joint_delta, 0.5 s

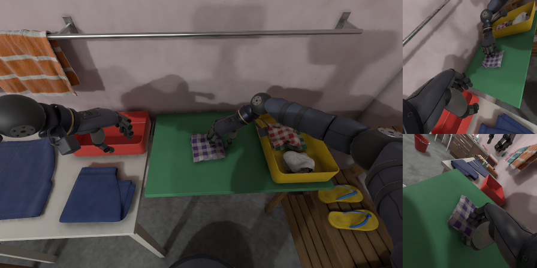R joints 68 30 -87 67 119 -58 -76, 559 -75 837, -2 11 -99, -12 99 11, 33, tips 15 23 124, 21 71 125, 4 72 125, -12 68 122, -27 71 109. L joints 112 79 -116 133 74 -44 23, 438 228 1013, 7 -5 -100, -80 60 -9, 43, tips 15 -18 124, 21 -76 125, 4 -76 125, -13 -76 122, -28 -79 109. Torso joints 711. Base. Head 0 50. Camera 126 0 1418, 64 0 -77, 0 -100 0

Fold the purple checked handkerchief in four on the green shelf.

R468501534482537493451472t502519496i500489498m500492499r500495500l500495500 L501502501499509500489501t500500500i500500500m500500500r500500500l500500500 B500500500 E501500
